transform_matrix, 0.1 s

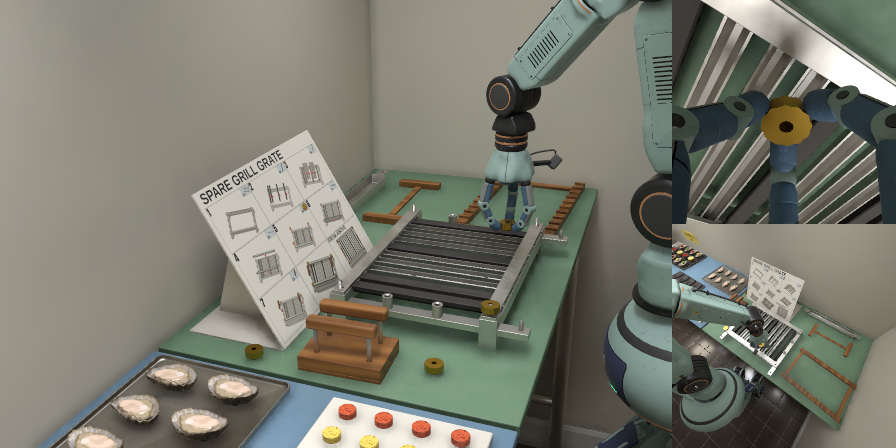R 223 -178 113, 0 1 -100, 24 97 1, 25, tips 0 -19 147, 18 11 146, -18 10 147. Base. Camera 328 1188 664, 16 -91 -38, -99 -15 -4
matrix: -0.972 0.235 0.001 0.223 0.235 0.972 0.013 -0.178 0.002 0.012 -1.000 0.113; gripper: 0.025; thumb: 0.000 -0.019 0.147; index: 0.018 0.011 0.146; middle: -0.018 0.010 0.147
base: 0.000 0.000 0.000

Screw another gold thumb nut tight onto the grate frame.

matrix: -0.996 0.089 -0.006 0.191 0.089 0.996 0.006 -0.223 0.007 0.005 -1.000 0.112; gripper: 0.010; thumb: 0.000 -0.011 0.144; index: 0.008 0.005 0.142; middle: -0.006 0.002 0.142
